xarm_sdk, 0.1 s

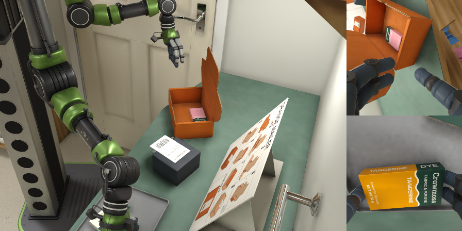R 329 -609 24, 10 -3 -99, 33 94 1, 92, tips 0 -56 145, 12 53 146, -12 53 146. L 487 167 146, 29 -71 -65, -24 60 -76, 25, tips 0 22 145, 12 -20 146, -12 -20 146. Base. Camera 437 -1145 908, 2 78 -62, 100 -1 2
right.set_servo_cartesian([329.3, -609.5, 23.8, 179.5, 6.1, 160.7])
right.set_gripper_position(620)
right.move_thumb(0.0, -55.8, 145.1)
right.move_index(11.5, 53.2, 146.1)
right.move_middle(-11.5, 53.4, 146.3)
left.set_servo_cartesian([487.5, 166.8, 145.7, -130.2, 0.3, -158.1])
left.set_gripper_position(170)
left.move_thumb(0.0, 22.0, 145.4)
left.move_index(11.5, -20.2, 146.2)
left.move_middle(-11.5, -20.5, 146.2)
base.move(0.0, 0.0, 0.0)

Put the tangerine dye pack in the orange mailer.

right.set_servo_cartesian([329.3, -609.6, 46.9, 179.5, 6.1, 160.7])
right.set_gripper_position(505)
right.move_thumb(0.0, -41.8, 146.1)
right.move_index(11.5, 42.2, 147.1)
right.move_middle(-11.5, 43.4, 147.3)
left.set_servo_cartesian([487.4, 167.1, 145.7, -130.2, 0.2, -158.1])
left.set_gripper_position(173)
left.move_thumb(0.0, 21.7, 145.3)
left.move_index(11.5, -19.9, 146.1)
base.move(0.0, -0.1, 0.0)
